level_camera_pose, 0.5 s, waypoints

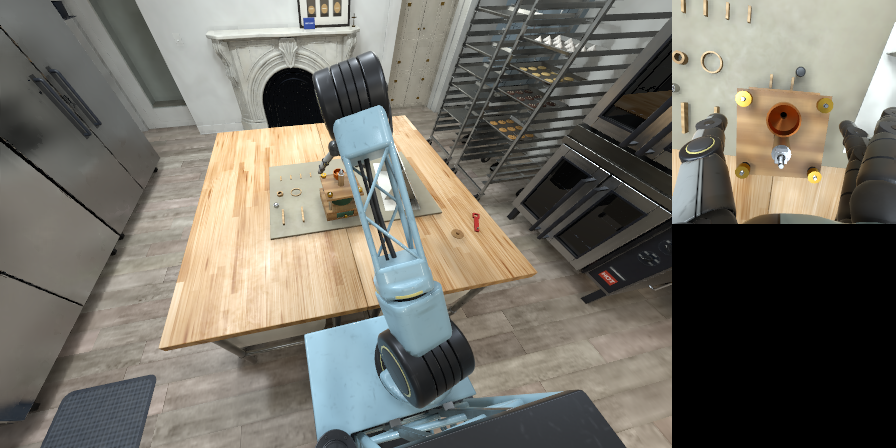R 15 656 895, -7 97 23, 96 0 28, 152, tips 0 -91 177, 30 124 158, 0 89 179, -30 122 159. Base. Camera 1791, 0 77 64, 100 0 0
R504664474493597523596500528152t500500500i500500500m500500500r500500500 B500500500

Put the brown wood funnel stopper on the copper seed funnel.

R512642471493597523596500528122t500517500i500501499m500481499r500503497
